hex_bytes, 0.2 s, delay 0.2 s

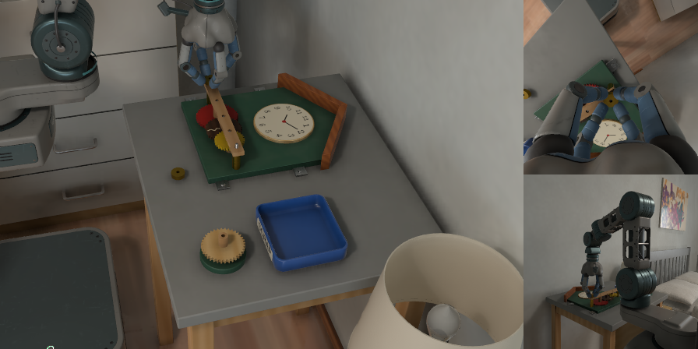R -73 868 1247, 0 100 0, 90 0 43, 20, tips 0 -20 156, 20 0 157, 0 20 157, -20 0 156. Base. Camera 937, 3 67 74, 100 -4 0

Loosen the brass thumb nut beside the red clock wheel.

7FD80B7FC7FA7F3271F72800800800800800800800800800800800800800800800
